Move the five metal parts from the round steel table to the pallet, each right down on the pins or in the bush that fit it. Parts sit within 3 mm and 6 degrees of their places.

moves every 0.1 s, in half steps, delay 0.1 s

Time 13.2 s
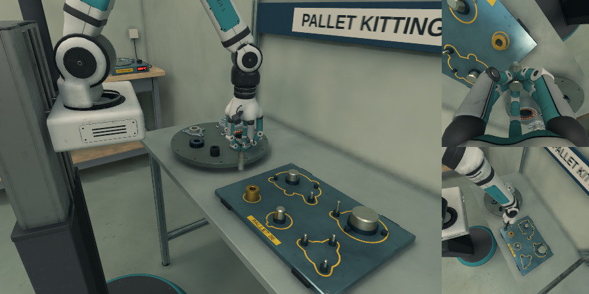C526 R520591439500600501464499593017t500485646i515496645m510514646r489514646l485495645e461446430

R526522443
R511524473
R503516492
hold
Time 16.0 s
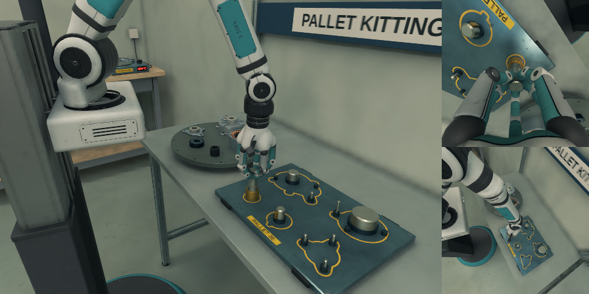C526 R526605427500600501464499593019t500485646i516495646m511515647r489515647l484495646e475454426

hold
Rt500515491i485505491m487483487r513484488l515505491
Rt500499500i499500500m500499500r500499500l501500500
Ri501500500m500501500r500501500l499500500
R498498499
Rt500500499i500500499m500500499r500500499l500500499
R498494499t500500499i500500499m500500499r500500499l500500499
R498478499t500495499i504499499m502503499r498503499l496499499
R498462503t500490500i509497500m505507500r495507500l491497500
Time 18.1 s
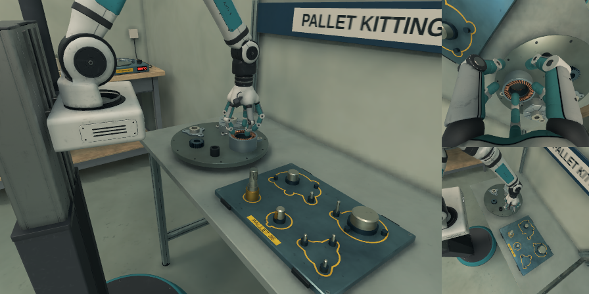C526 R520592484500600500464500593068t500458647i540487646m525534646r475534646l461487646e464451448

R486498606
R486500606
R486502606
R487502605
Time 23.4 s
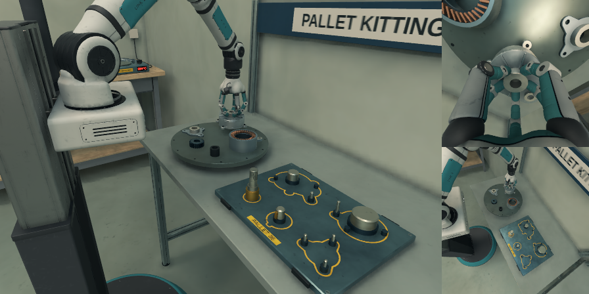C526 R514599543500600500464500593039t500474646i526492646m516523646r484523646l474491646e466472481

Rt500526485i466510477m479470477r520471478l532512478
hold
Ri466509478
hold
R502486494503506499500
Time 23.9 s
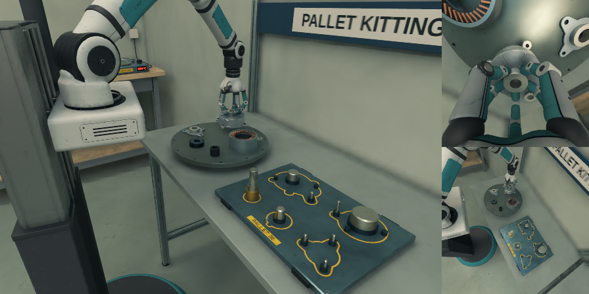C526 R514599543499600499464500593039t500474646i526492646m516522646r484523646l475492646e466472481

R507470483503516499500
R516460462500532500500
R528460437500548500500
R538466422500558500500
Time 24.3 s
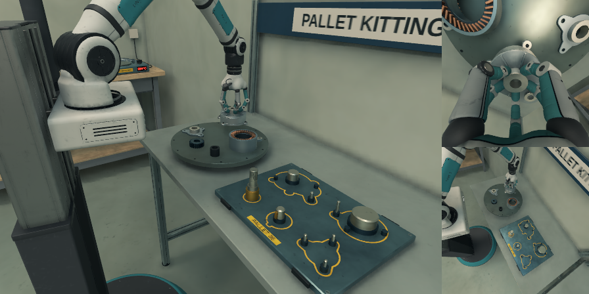C526 R516595540500600500477500597039t500474646i526492646m516522646r484523646l474492646e465468477

R540474416500562500500
R538482419500562500500
R537488421500564500500
R537490424500564500500
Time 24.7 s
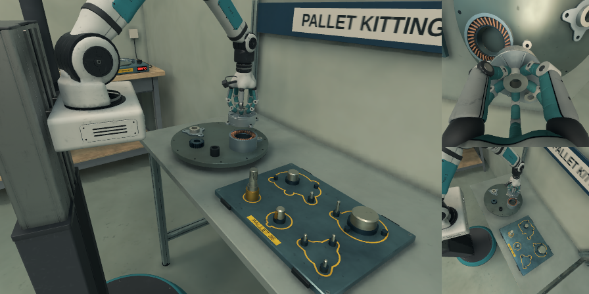C526 R524590522500600500522500598039t500474646i526492646m516522646r484523646l475492646e468462468

R537490424500564500500
R534492424498564499500
R535492427499562497500
R535494427501562498500
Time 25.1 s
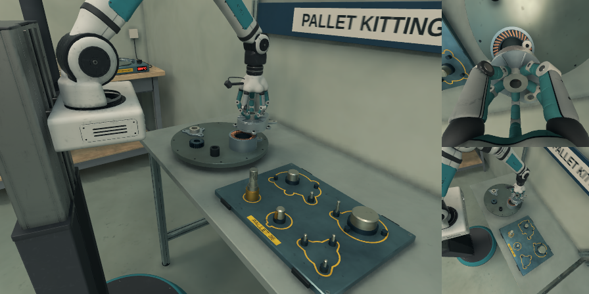C526 R533589506499600500566500575039t500474646i526492646m516522646r484523646l475492646e471460460

R535494427500564500500
R533494426498564499500
R535496427499562497500
R535498427501562498500
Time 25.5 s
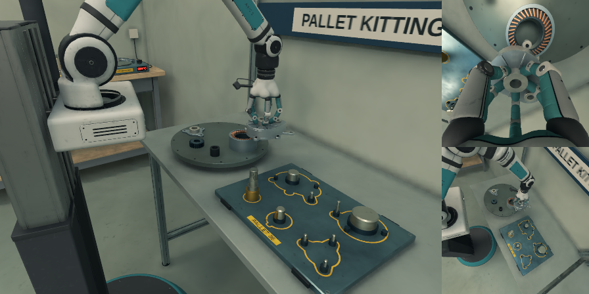C526 R540589490500600500593500536039t500474646i526492646m516522646r484523646l475492646e474459453

R534498424500564500500
R535498423498564499500
R537502421499564497500
R537506421499564497500
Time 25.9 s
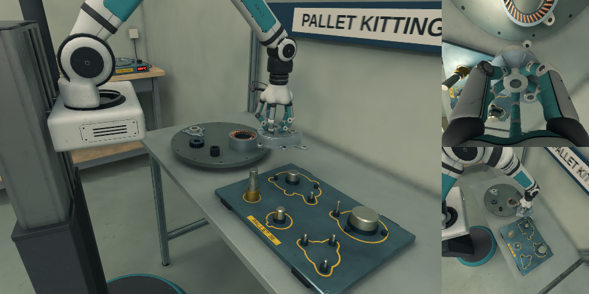C526 R549590474500600500599500488039t500474646i526492646m516522646r484523646l475492646e477459446

R539510418499562497500
R539518420499560497500
R536530425500558500500
R526536443500546500500
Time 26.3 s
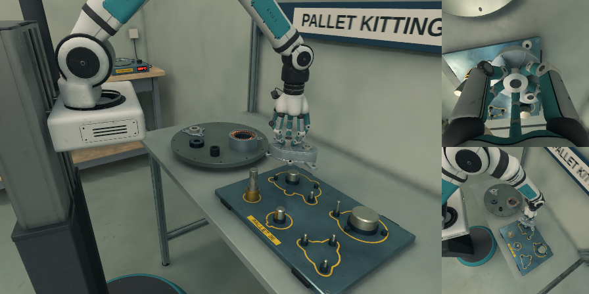C526 R557593457501600500582499443039t500474646i526492646m516522646r484523646l475492646e483462439

R513534470499528497500
R501522491499514497500
R497506498498504499500
hold
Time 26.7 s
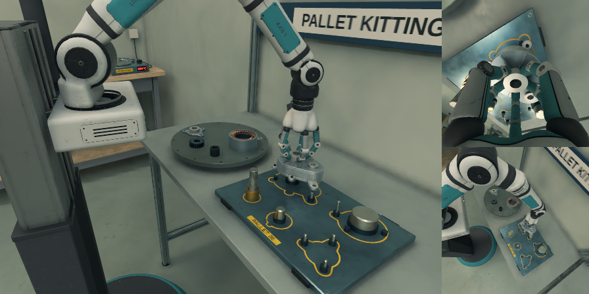C526 R561601449501600500566500425039t500474646i526492646m516522646r484523646l475492646e489467437

hold
R497496501
hold
hold
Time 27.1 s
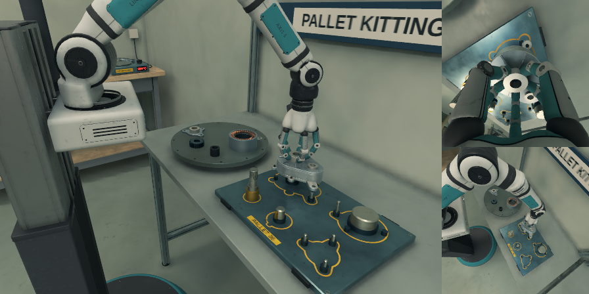C526 R561602449501600500566499425039t500474646i526492646m516522646r484523646l475492646e489467437

R497498501
hold
hold
Ri466508478m480469476
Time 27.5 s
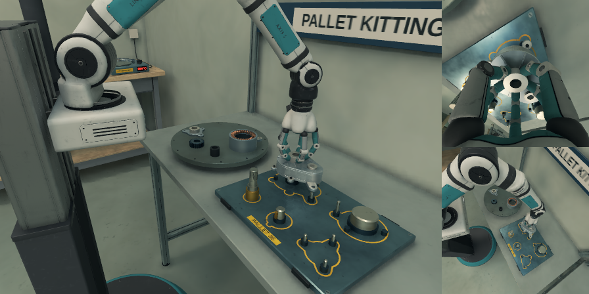C526 R561602449501600500566499425039t500474646i526492646m516522646r484523646l475492646e489468437

hold
R498494499
R498494499499500497500
hold
R498498499
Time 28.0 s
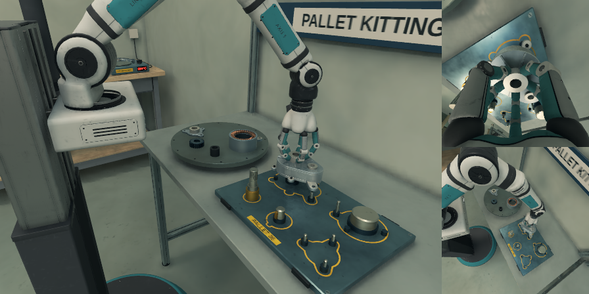C526 R561602449501600500566499425039t500474646i526492646m516522646r484523646l475492646e489467437

R498502499
R498508499
R498510499m479470476r519470478
R499510497
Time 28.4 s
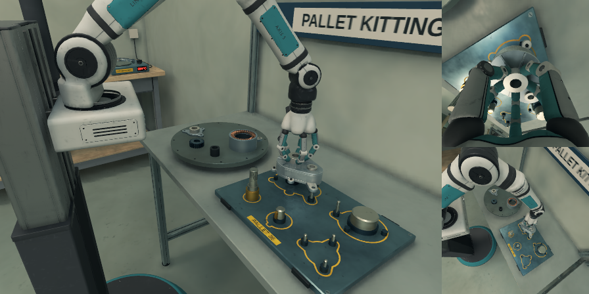C526 R561604450502600499566498425039t500474646i526492646m516522646r484523646l475492646e489468437

R499512497
R498514499
R498516499
R499512497
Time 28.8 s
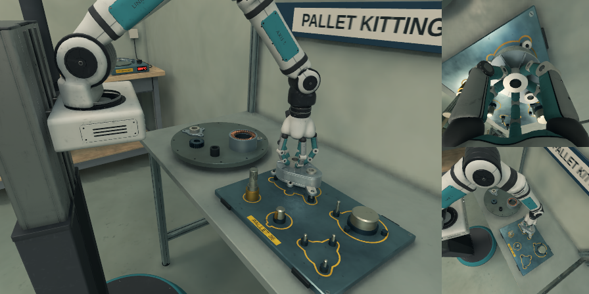C526 R561607450502600499566498425038t500474646i526491646m516522646r484523646l475491646e491470437

R498504499
hold
hold
hold
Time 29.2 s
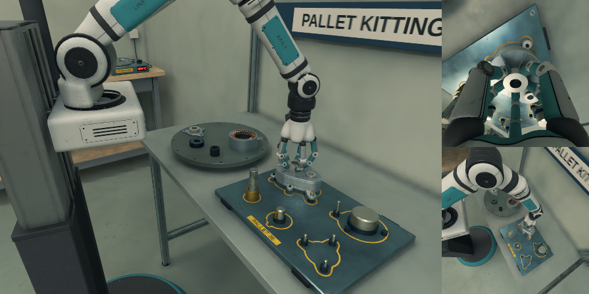C526 R561610450502600500566498425038t500474646i526492646m516522646r484523646l475491646e492472438

R498498499500500500500t500513494i481505491m489483490r510484491l517507491
Rt500499500i499500500m500499500r500499500l501500500
Ri501500500m501500500r500501500l499500500
hold
R498498499t500500499i500500499m500500499r500500499
R498494499m500500499l500500499
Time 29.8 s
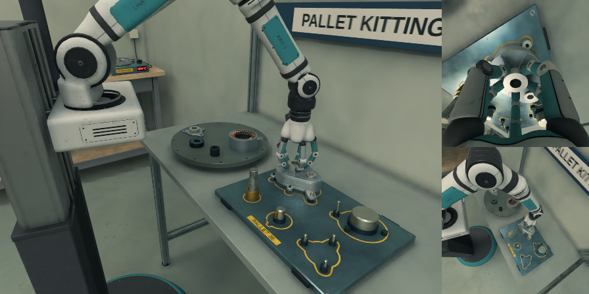C526 R561610450502600500566499425043t500472647i528491646m517524647r483525647l472491646e492472438

R498480499t500495500i504498500m502503500r497503500l496499500
R493464503t500490500i509497500m505507500r494507500l491497500
R473458523t500488500i511496500m507509500r492510500l488496500
R449464547500498500500t500492500i508498500m505506500r495506500l492498500
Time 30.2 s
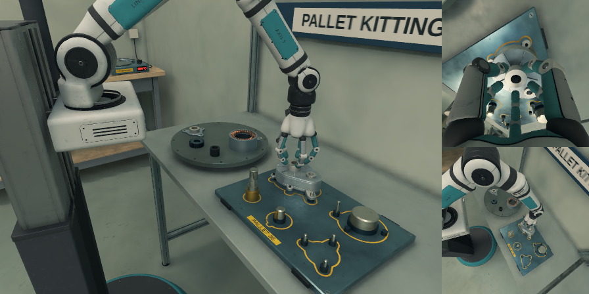C526 R560605450502600500566498425055t500464646i533489646m521528646r479530646l467489646e490469437

R433474563500496500500i504499500r498502500
R427482569502494501500
R426490571502494501500r501499500
R426492571502494501500
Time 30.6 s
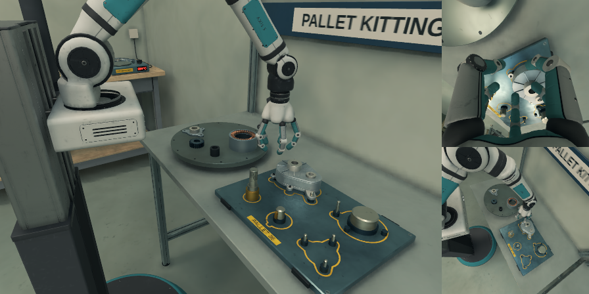C526 R546600465502600500568499427066t500459646i539488646m524533646r475534646l461488646e481461443

R424494569
R424496569499496502500
R427498569500494500500
R426498571502494501500
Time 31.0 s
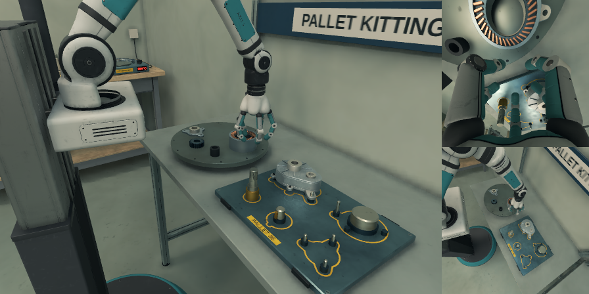C526 R529599481502600499571498430066t500459646i539488646m524533646r476533646l461488646e473457450

R424498569502494501500
R425498568502494501500
R425498568502494501500
R426498571502494501500
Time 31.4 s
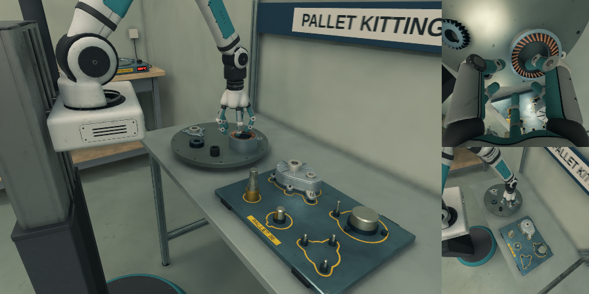C526 R513599497502600500574498433066t500459646i539488646m524533646r476533646l461488646e465455457

R426500571501494503500
R425500568501494503500
R427502569502494501500
R426504571502494501500
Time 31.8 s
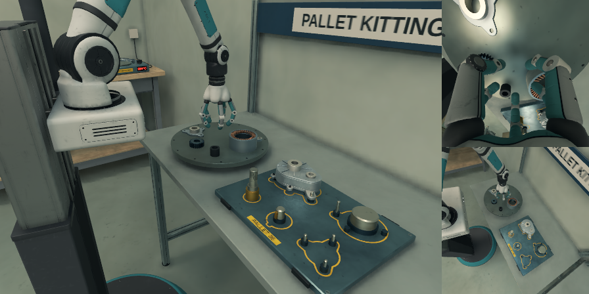C526 R497599513501600499577499437066t500459646i539488646m524533646r476533646l461488646e458455465

R426508571502494501500
R428512567
R432518561502496501500
R441522555502496501500
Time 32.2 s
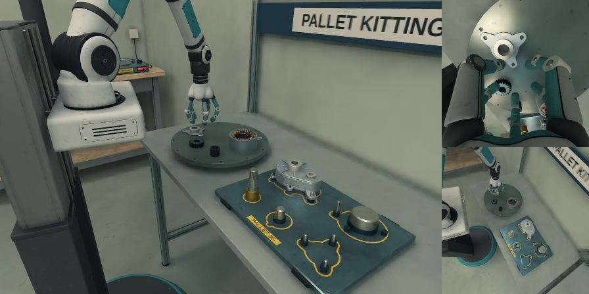C526 R481602528501600500579499439066t500459646i539488646m524533646r476533646l461488646e451457474

R459526535
R480524515502498501500
R493512503
R498502499
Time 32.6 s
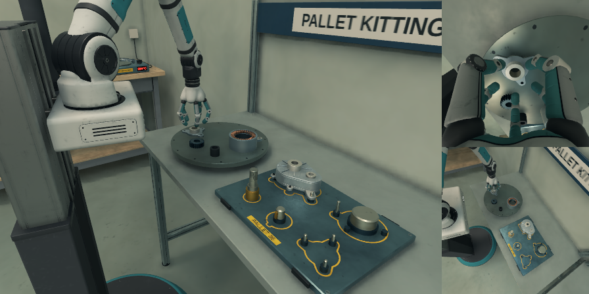C526 R474608535501600500581499441066t500459646i539488646m524533646r476533646l461488646e449462481

hold
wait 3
R501498496
hold
R501496496
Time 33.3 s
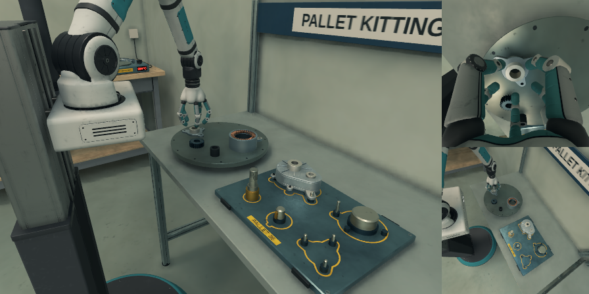C526 R474608535500600500581500441066t500459646i539488646m524533646r476533646l461488646e449462481

hold
hold
R498516496t500501500i499500500m499499500r501499500l501500500
R497534498t500504500i496501500m497497500r502497500l504501500
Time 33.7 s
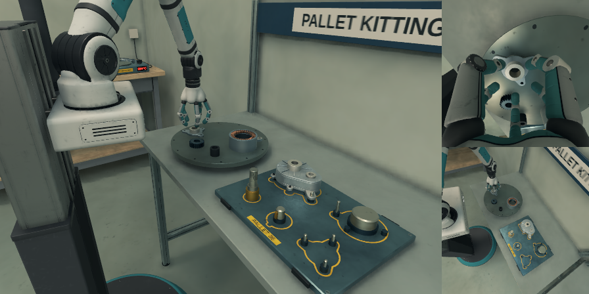C526 R474607535500600500581500441066t500459646i539488646m524533646r476533646l461488646e449462481

R498534499
R499526497t500504500i496501500m497496500r502497500
R498516496t500504500i496501500m497496500r502497500l503501500
R498508496t500504500i496501500m497496500r502497500l503501500
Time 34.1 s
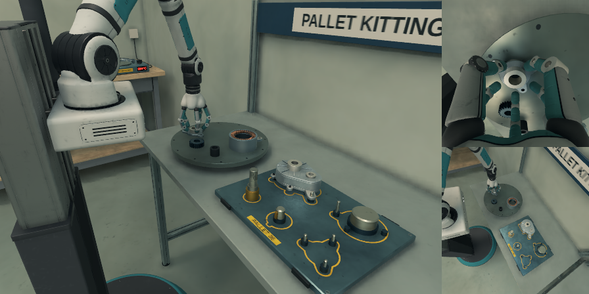C526 R474615535500600500581500441058t500463646i536488646m522530646r478530646l464489646e450466485

R499502497t500504500i496501500m497496500r502497500l503501500
Rt500504500i496501500m497496500r502497500l503501500
Rt500504500i496501500m497496500r502497500l503501500
Rt500504500i496501500m497496500r502497500l503501500
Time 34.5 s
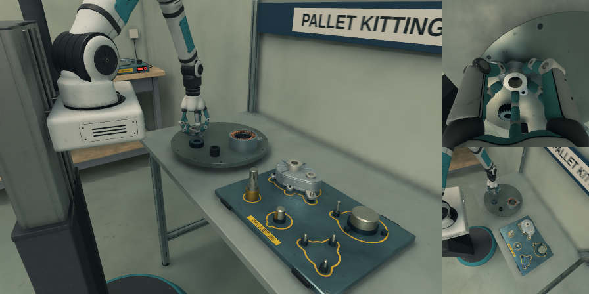C526 R474616535500600500581500441049t500467646i532490646m519526646r480527646l467489646e451467485

Rt500504500i496502500m497496500r502497500l503501500
Rt500504501i496502501m500499500r502497501l503501501
Rt500499500i496502500m500500499r502497500l503501500
Ri495502500r503496500l504501500
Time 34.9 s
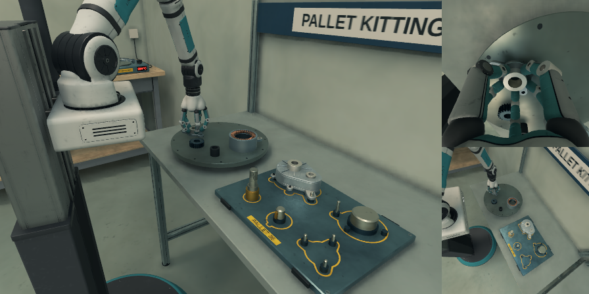C526 R474616535500600500581500441041t500472647i527491647m516523647r483524646l471491646e451467485

Ri500500499r503496500l505501500
Rt500502500i498500499m499499500r501499500l501500500
Rt500512495i484505492m491488493r509488492l514505493
Rt500521490i471509483m483477485r516478483l526509484
